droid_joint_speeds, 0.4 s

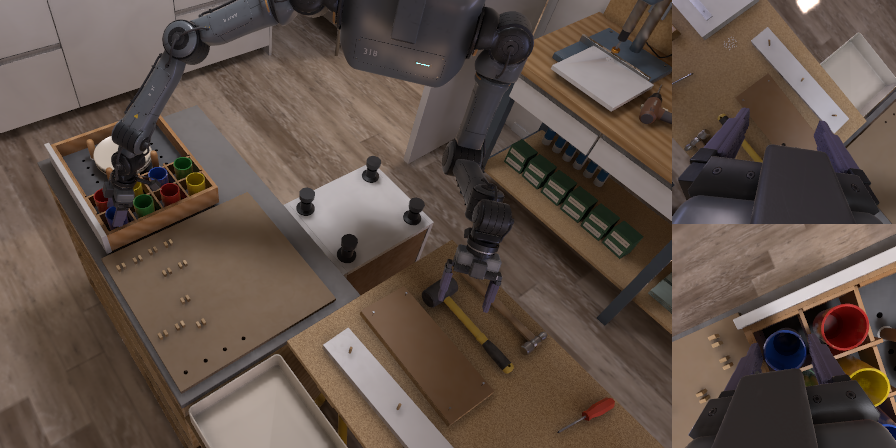R joints 33 63 -78 50 -28 -6 129, 386 -703 96, 21 -27 -94, -79 -61 -1, 67. L joints 10 -3 8 110 -3 -90 -6, 558 281 355, 50 0 -87, 0 -100 0, 94. Torso joints 629. Camera 1307 22 1443, -63 -5 -78, -22 97 11

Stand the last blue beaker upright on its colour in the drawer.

[0.16, 0.33, 0.14, 0.51, -0.45, -0.10, 0.09, 0.00, 0.00, 0.00, 0.00, 0.00, 0.00, 0.00, 0.00, 0.00, 0.000]
